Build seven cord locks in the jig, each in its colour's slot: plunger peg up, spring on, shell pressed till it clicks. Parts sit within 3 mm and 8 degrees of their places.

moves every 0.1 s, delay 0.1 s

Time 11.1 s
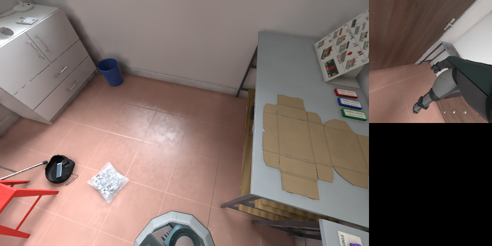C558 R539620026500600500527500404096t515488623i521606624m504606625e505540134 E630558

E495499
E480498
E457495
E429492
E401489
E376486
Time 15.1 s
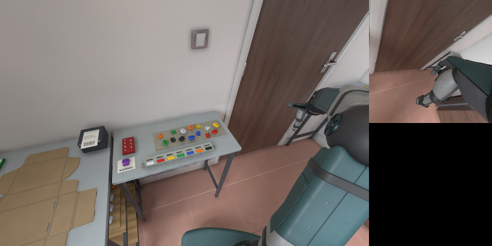C544 R624629382504600499549499587039t515507621i516578611m506543574e567546285 E507544

R428510533500482497500t500510486i500498497
R427511529500482498500t501511491i501495500
R425511525500482498500t499502500i500497499
R423511521501482497500t500508500i501489497m500500497
R421511516501482497500t500503498i500498499m500501500
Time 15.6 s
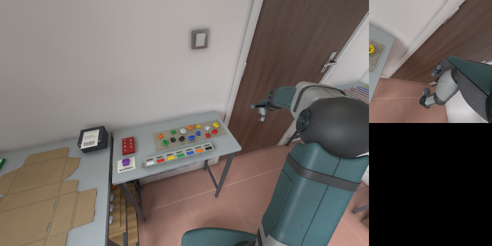C544 R587635396510599501518497598023t516519609i517571607m506543574e557546290 E507544

R421512511500482497500t501509496i501493498m500500499
R420513506500481497500t501500499i499504502m500500502
R420513502501481497500t500502499i500498500m501500500
R420513496501481497500t500498501i499504502m500500501
R421514491501481497500
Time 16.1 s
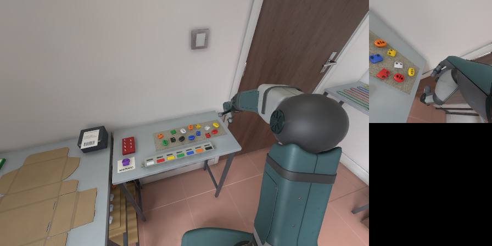C544 R551641399515599506487496599016t517524606i517568607m506544574e548546291 E507544

R422516486501481497500
R424517480501481497500t500499500
R427518474501480496500
R432519469501480496500
R444521466500483496500
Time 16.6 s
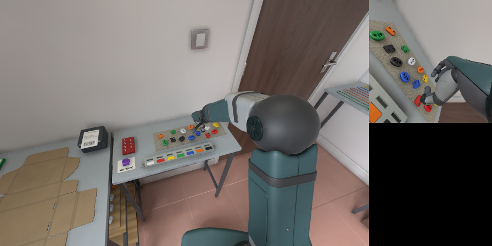C544 R513650389519597514452497588019t516523606i517571608m506543574e537545290 E507544

R460521467499487497500
R476516475499491498500
R489508487
R496502496499499500500
hold
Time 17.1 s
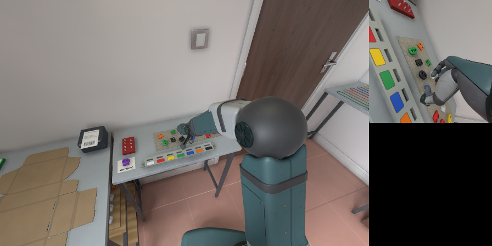C544 R499657377520596517438500578019t516523606i517571608m506543574e531545288 E507544

hold
R490498513498503503500
R479496528496507506500
R469503542494510509500
R465513547494512510500
